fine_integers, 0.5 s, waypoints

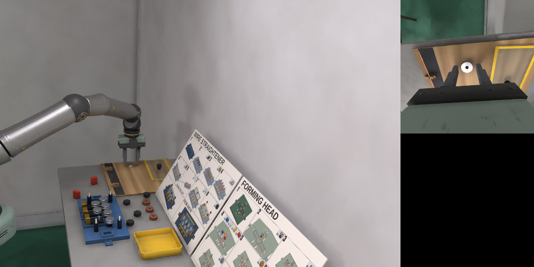R 688 -243 24, 0 0 -100, 60 -80 0, 43. Base. Camera -945 -993 807, 91 25 -33, 29 -96 7
68762,-24300,2443,-29808,-9876,54,4290,0,0,0

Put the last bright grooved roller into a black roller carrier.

68862,-24251,1331,-29809,-9873,43,4290,-1,0,-2
